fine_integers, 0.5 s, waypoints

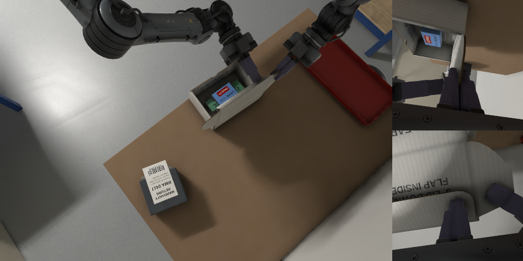R 573 40 176, 96 -11 -26, 11 99 0, 0. L 607 100 164, -2 -78 -62, 100 -3 1, 6. Base. Camera 720 -323 939, -18 16 -97, 65 76 0
57331,4013,17550,1055,18315,-803,0,60653,9989,16418,17164,16583,-8201,636,0,0,0

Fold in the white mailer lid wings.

49533,4894,18810,1031,18340,-798,0,60584,10030,16504,17126,16551,-8293,0,-17,5,1
